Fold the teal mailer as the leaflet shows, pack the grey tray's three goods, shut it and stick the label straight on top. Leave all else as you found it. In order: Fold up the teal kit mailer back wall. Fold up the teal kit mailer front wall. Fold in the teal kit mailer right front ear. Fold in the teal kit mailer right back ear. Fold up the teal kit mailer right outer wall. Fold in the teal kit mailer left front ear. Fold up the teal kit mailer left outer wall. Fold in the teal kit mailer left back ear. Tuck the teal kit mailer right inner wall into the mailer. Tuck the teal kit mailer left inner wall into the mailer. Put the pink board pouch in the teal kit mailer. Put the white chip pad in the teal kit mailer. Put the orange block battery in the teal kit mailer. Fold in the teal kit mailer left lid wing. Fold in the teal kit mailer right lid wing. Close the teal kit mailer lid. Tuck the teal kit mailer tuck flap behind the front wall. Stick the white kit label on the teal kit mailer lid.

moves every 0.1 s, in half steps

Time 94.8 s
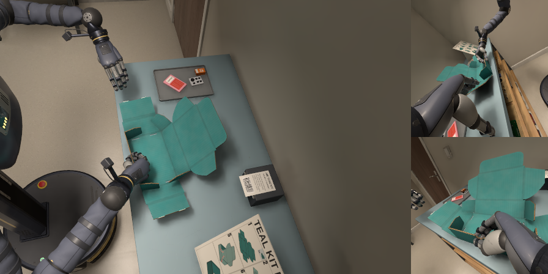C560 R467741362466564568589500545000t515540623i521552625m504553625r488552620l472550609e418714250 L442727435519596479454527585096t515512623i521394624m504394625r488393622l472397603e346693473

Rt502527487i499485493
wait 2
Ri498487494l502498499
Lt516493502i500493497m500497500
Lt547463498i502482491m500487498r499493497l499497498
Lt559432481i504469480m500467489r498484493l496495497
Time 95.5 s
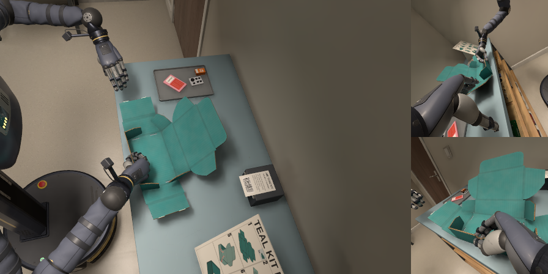C560 R467741361466564568589500545000t515540623i521552625m504552625r488552620l473550609e418714250 L442727435519596479454527585096t536502625i522387621m504389625r487391621l472396603e346693473

Lt538413460i505471477m501466485r497474487l492488491
Lt496420455i503482484m501471481r496471480l490482483
Lt480450470i501494494m500486489l492488488
Lt484478486i501498497m500494494r498493494
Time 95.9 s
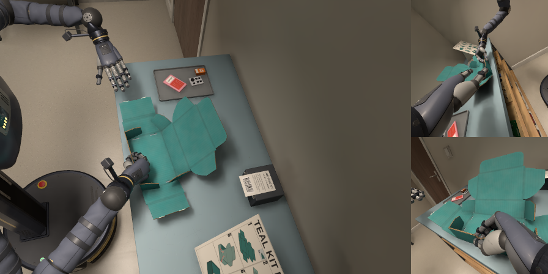C560 R467741361466564568589500545000t515540623i521552625m504552625r488552620l473550609e418714250 L442727435519596479454527585035t566404579i526358599m504350605r483359601l463382591e346693473

Lt491494497i501501501m500506506r500502502l498497496
Lt494506509i502513511m500549522r501525517l500504503
Lt489514515i503517514m501597502r505578514l506542514
Lt482520516i502519513m501596458r507599473l514576493
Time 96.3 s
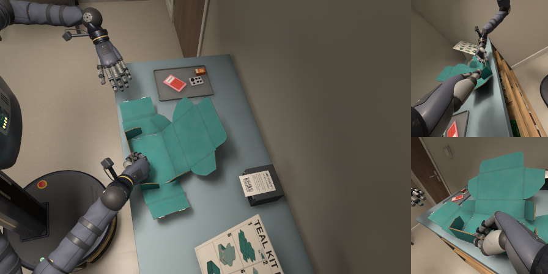C560 R467741361466564568589500545000t515540623i521552625m504552625r488552620l473550609e418714250 L442727435519596479454527585001t553405585i528372612m505405626r485392620l463394601e346693473

Lt478515509i501515508m500556442r505570440l515570459
Lt485509505l516532450
Lt494503499i500502500
Lt500503501i500501500m500500494l500500493
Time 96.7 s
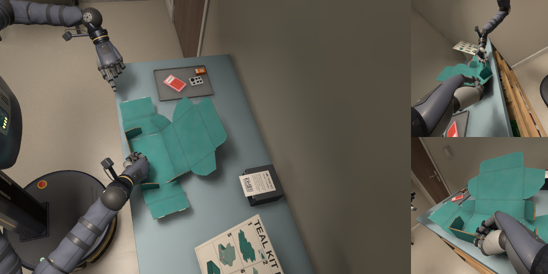C560 R467741361466564568589500545000t515540623i521552625m504552625r488552620l473550609e418714250 L442727435519596479454527585000t532420595i529391623m505461569r490462561l478463557e346693473

L506500500i500498499m500499495r500500498l500499498
R499500504500506500500 L542500498503504505500t500502501
R498500508500512500500 L579500497508506508500t500501500i501496498
R498502508500516502500 L598498498510506509500
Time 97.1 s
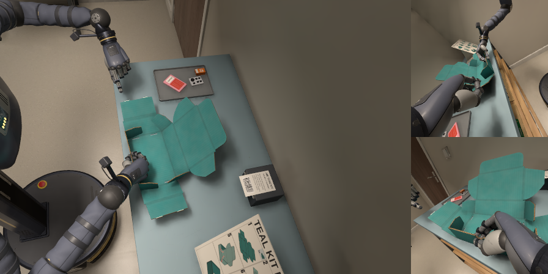C560 R467741362469564570591499541000t515540623i521552625m504552625r488552620l473550609e416716251 L450727435516597482456524586000t533422595i528393624m505460564r490462559l478462555e357695474

R500502506500516502500 L598498496510506509500
L596496496508506508500
R498500501t502526487m501492495l501499499 L596496496509506506500
L596498496511506507500
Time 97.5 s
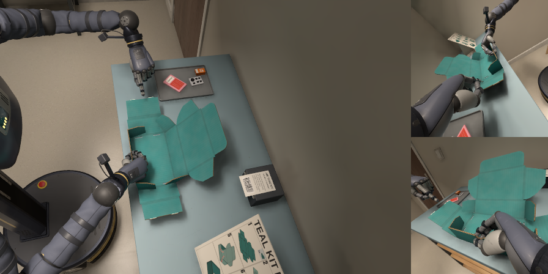C560 R467741363473564572594500535000t515540623i521552625m504552625r488552620l473550609e412718254 L471727434508599487459515590000t533422595i529393624m505460564r490462559l478462555e384699470

L595500493510506509500
L584510484513506507500
L571522473515506506500
L552532466515506506500
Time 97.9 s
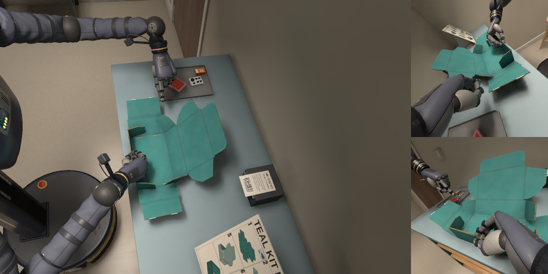C560 R467741363473564572594500535000t515540623i521552625m505552624r488552620l473550608e411718254 L489729431501600496463504593000t533422595i529393624m505460564r490462559l478462555e406696462

L536534464513504505500
L521526474510502502500
L509512488
L501504496502500499500
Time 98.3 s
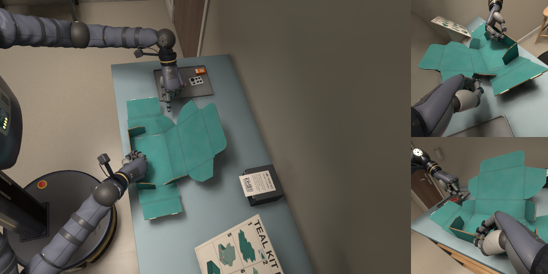C560 R467741363473564572594500535000t515540623i521552625m505552624r488552620l473550608e412718254 L495735426498600503465497593000t533422595i529393624m505460564r490462559l478462555e413696456

hold
hold
hold
hold
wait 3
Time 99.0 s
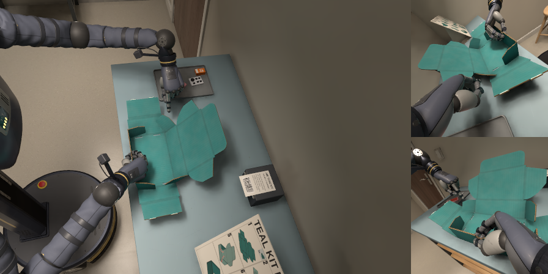C560 R467741363473564572594500535000t515540623i521552625m505552624r488552620l473550608e412718254 L494735426499600504465496593000t533422595i529393624m505460564r490462559l478462555e413696456

L501520496
L500540494502500500500
L493544488502498500500
L486534484502494500500
